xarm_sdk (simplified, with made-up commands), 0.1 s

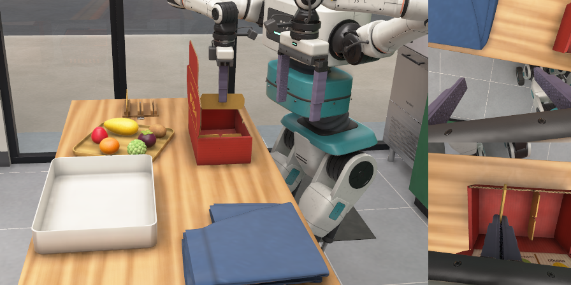R 330 -35 136, -1 0 -100, 40 92 -1, 2. L 339 365 249, 0 0 -100, 0 -100 0, 128. Base. Camera 1058 1345 691, -41 -81 -41, -90 44 3
right.set_servo_cartesian([329.5, -35.1, 135.6, -179.7, -0.2, 156.6])
right.set_gripper_position(15)
left.set_servo_cartesian([339.0, 365.0, 248.7, -179.9, 0.0, 0.1])
left.set_gripper_position(850)
base.move(0.0, 0.0, 0.0)

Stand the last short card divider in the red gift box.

right.set_servo_cartesian([346.6, -20.6, 130.6, -180.2, -0.3, 161.6])
right.set_gripper_position(2)
left.set_servo_cartesian([339.0, 364.7, 248.7, -180.0, 0.0, 0.1])
